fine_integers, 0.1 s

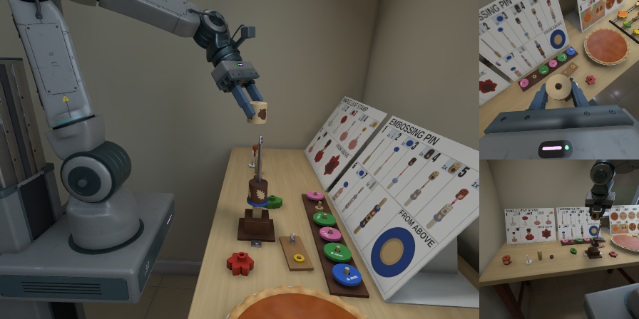R 407 82 297, 51 -36 -78, -58 -81 0, 44. Camera 375 -569 409, 0 94 -34, 100 1 3
40720,8232,29662,26531,-8481,9390,4386

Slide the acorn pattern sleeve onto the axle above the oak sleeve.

40873,7342,29555,26532,-8474,9393,3299
